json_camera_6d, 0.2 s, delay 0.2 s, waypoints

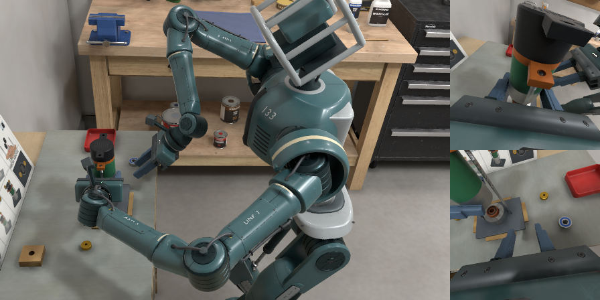R -240 50 1383, -75 55 37, -8 -62 78, 41. L -314 67 1295, -10 -31 94, 99 0 11, 58. Base. Camera 988, 7 -79 -61
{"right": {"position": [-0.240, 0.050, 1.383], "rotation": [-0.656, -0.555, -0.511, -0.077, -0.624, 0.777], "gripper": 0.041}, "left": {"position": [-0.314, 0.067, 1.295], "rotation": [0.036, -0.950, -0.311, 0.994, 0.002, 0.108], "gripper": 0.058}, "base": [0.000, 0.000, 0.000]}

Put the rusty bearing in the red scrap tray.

{"right": {"position": [-0.247, 0.097, 1.323], "rotation": [-0.354, -0.717, -0.601, -0.080, -0.617, 0.783], "gripper": 0.042}, "left": {"position": [-0.313, 0.066, 1.294], "rotation": [0.036, -0.949, -0.314, 0.994, 0.002, 0.109], "gripper": 0.046}, "base": [0.000, 0.000, 0.000]}
